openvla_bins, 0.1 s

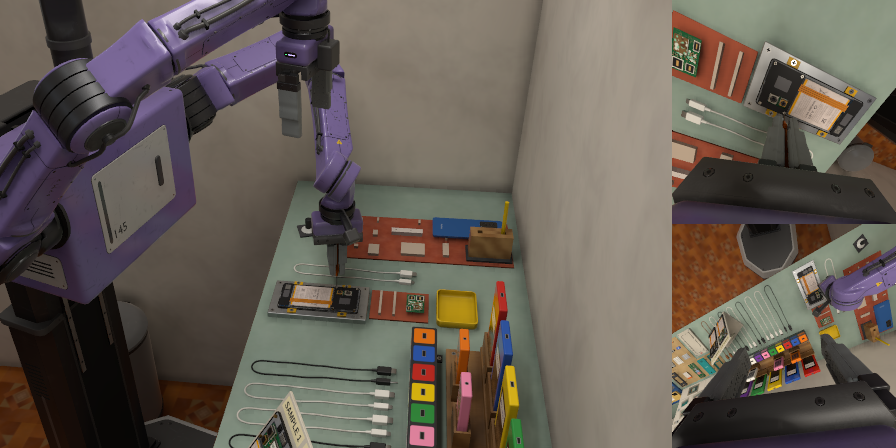R -43 -164 1064, 0 83 56, 39 -52 76, 94. L 2 86 1442, 0 83 56, -99 7 -10, 7. Base. Camera 955, 0 -83 -56

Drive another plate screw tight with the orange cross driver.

128 128 128 128 128 128 255 128 127 128 127 93 104 0 128 128 128
